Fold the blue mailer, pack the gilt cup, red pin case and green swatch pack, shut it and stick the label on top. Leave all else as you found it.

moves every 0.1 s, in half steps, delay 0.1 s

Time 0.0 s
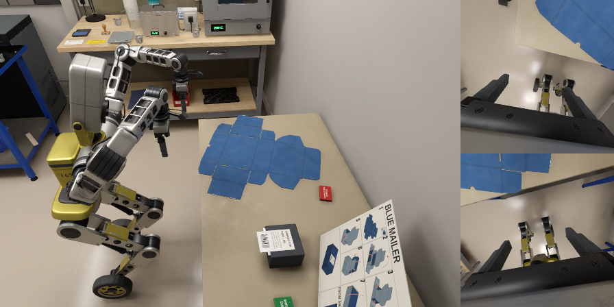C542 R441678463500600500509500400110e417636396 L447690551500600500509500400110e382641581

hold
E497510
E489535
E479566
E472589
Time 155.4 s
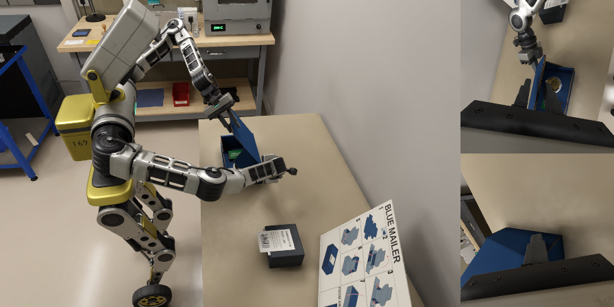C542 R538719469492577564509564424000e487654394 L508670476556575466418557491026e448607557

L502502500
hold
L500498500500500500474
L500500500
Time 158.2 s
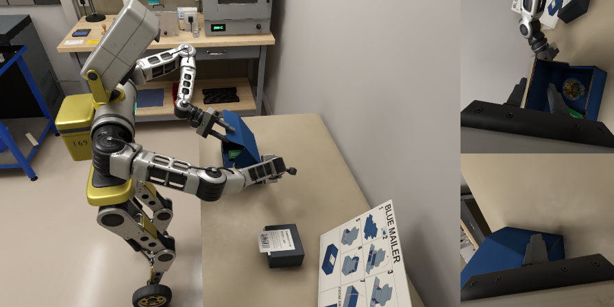C542 R538719469492577564509564424000e487654394 L501677473582550473447584494053e455629557

L467486490504486565500e507452477
L472476497506488563500e506486483
L494454499510486562500e515500476
L522424503517486561500e524480451
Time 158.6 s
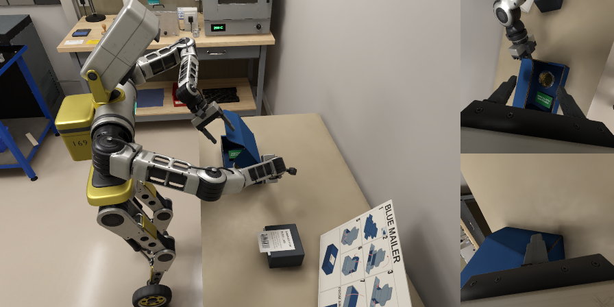C542 R538719469492577564509564424000e487654394 L497672472554583483416553490080e457623553

L554430503522488549500e529464429
L586478503526488531500
L582514506524490515500
L546516506
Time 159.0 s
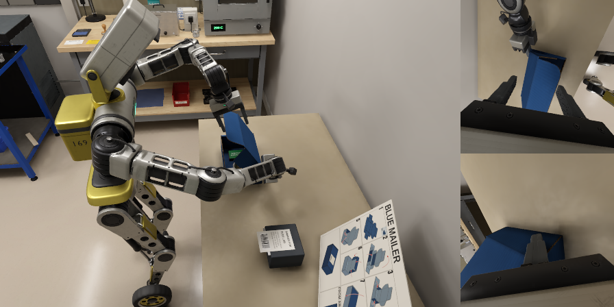C542 R538719468492577564509564424000e487654394 L511664472530595502405530489080e464619536

hold
hold
hold
hold
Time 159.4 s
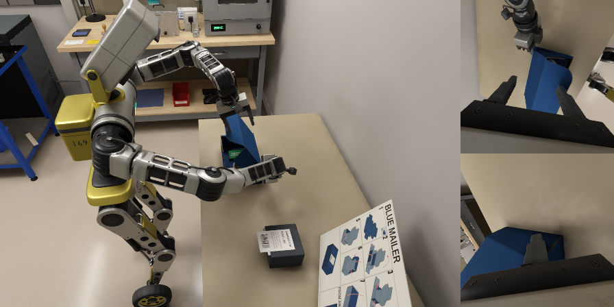C542 R538719469492577564509564424000e487654394 L513665473531595504406531489080e464619535

L500506502500502500500
L494516503
L472542501500502498500
L454566498500500496500
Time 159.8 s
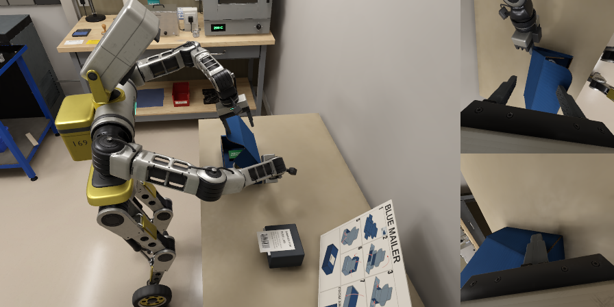C542 R538719469492577564509564424000e487654394 L510669473531595503406532490080e464621537

L454578496500500496500
L468580498500500496500
L486576498500500502500
L500570500499500508500e504530497
